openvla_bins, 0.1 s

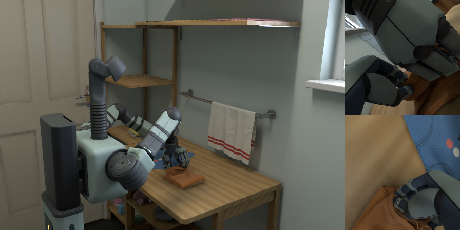R -17 273 1667, 20 96 -21, -36 27 89, 0, tips 16 41 101, 19 52 107, 4 44 104, -10 45 102. L 54 260 1713, 29 95 -13, -57 28 77, 0, tips 14 -36 103, 18 -48 106, 3 -49 106, -11 -46 102. Base. Camera 726, 1 -97 -25

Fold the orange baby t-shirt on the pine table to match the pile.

127 127 130 133 127 130 38 128 122 128 128 131 128 128 131 128 128 131 128 127 128 130 131 127 130 44 127 133 128 128 124 128 128 125 127 128 125 128 128 128 128
